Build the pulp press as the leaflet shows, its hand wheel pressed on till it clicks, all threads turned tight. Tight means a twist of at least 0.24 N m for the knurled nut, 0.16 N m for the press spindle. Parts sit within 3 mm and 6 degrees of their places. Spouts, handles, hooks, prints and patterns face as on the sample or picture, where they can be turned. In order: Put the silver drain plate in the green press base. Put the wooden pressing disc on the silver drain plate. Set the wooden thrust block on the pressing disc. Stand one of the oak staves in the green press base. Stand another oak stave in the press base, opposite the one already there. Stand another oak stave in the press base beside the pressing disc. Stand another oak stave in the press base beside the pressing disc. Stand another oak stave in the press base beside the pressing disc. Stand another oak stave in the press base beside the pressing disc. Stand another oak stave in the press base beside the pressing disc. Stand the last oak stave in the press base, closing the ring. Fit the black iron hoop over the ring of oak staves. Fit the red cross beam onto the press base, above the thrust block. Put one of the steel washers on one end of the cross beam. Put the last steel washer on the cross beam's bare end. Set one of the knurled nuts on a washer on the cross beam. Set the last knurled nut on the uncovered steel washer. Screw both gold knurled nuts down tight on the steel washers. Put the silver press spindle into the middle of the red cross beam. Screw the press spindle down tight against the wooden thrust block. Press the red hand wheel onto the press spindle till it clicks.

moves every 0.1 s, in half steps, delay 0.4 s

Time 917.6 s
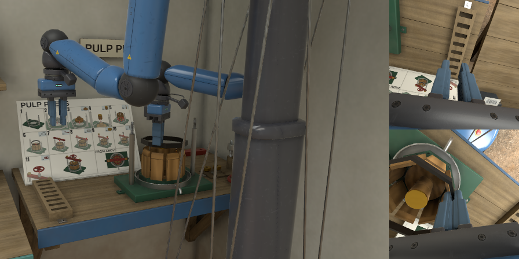C513 R473591572498600493474493404004e551534555 L402571542500600500415500448018e466534500

R497508501504500500500
R497518501507502499500 L500500500
R499520502
R500520500
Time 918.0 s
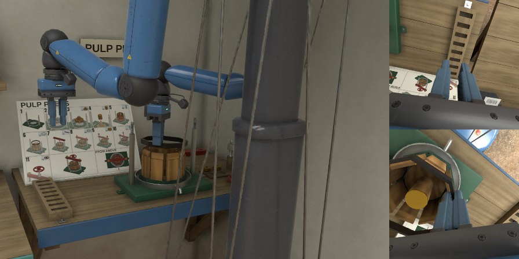C513 R473591572498600493474493404004e552534556 L402571543501600500415501448018e466534500

R500520500
R500516500
R500508500
hold
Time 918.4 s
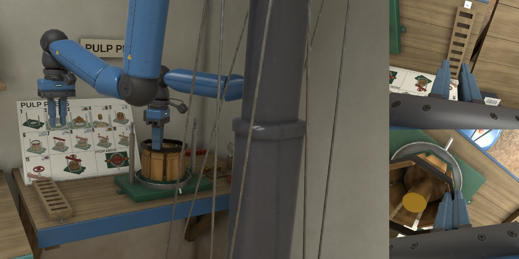C513 R473595572499600496473495404004e551534555 L402571543501600500415500447018e466534500

hold
R502498501500500500510
R502500501
hold
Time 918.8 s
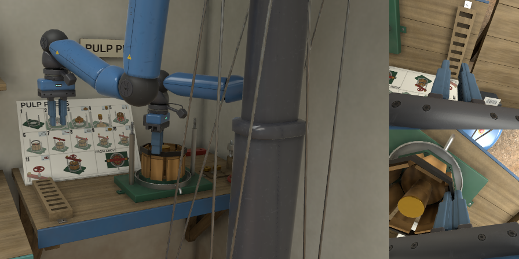C513 R473598572499600496473495404004e551534555 L402571543500600500415500447018e466534500

hold
hold
R501490503
R502476512502498501500
R506468537504492502500
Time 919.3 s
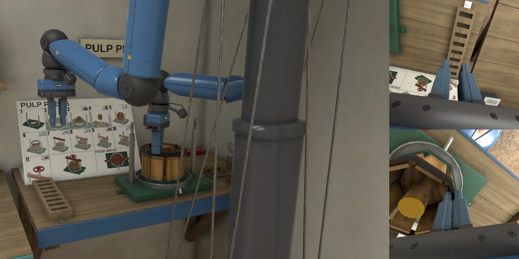C513 R473598572498600495473495404013e551534555 L402571543500600500415500447018e466534500

R511468572504486502500
R513472599506480502500
R513476614508478501500
R515476619508478501500
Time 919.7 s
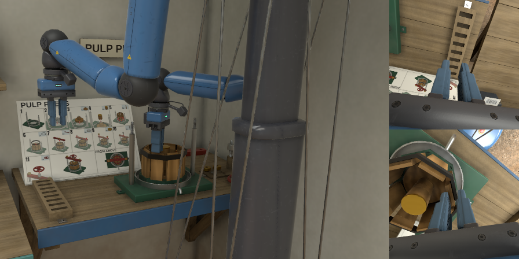C513 R473596573498600496474496404014e551534555 L402571542501600500415501447018e466534500

R517476620508478501500
R518478618508478501500
R515476619508478501500
R514476621508476501500
